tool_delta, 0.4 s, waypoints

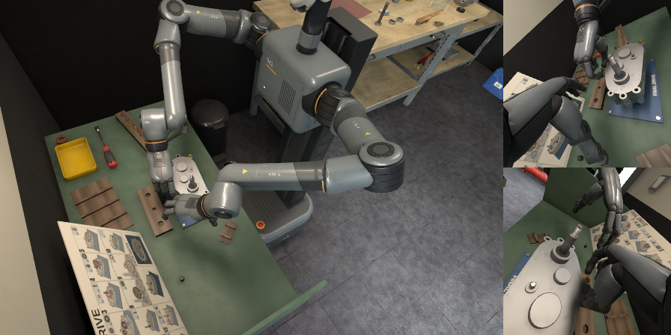R -178 865 505, 3 100 -7, 19 -8 -98, 9, tips 17 29 107, 26 65 109, 6 44 74, -13 40 66. L -90 828 390, 0 100 1, 95 0 -32, 96, tips 17 22 117, 30 -115 118, 6 -116 119, -19 -116 116. Base. Camera 1807, 8 82 57, 99 -10 0

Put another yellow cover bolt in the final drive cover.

R501501495500500500501t500499500i500501500m500500500r500500500 L500500500t500500501i501499500m500501500r500501500 B500500500
